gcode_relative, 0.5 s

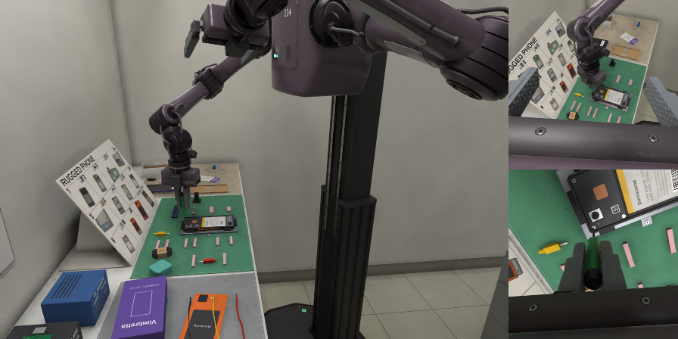R 420 -112 102, 0 0 -100, -87 49 1, 14. L 352 175 557, 15 -88 -45, -99 -11 -13, 110. Base. Camera 504 862 562, -30 -89 -34, -95 32 0

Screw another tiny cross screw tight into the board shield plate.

T1 G91 G1 X-2.1 Y2.5 Z0.9 A-0.2 B-0.1 C-55.5 S0.0
